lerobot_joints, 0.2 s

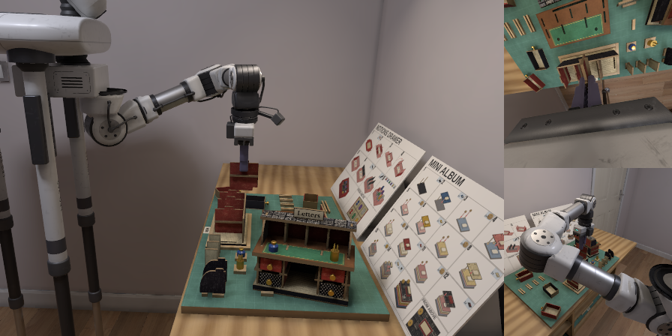R joints -23 110 80 107 69 98 -76, 622 -240 214, 2 8 -100, -17 -98 -9, 3. Torso joints 609. Base. Camera 480 -1208 506, 16 94 -29, 99 -16 3
{"j1.pos": -22.7, "j2.pos": 110.4, "j3.pos": 79.8, "j4.pos": 106.5, "j5.pos": 69.0, "j6.pos": 98.1, "j7.pos": -76.4, "grip.pos": 3, "t1.pos": 609.1, "forward.pos": 0.0, "left.pos": 0.0, "turn_left.pos": 0.0}

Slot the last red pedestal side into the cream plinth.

{"j1.pos": -16.2, "j2.pos": 111.7, "j3.pos": 80.7, "j4.pos": 105.8, "j5.pos": 67.5, "j6.pos": 97.9, "j7.pos": -82.0, "grip.pos": 0, "t1.pos": 608.2, "forward.pos": 0.0, "left.pos": -0.1, "turn_left.pos": 0.0}
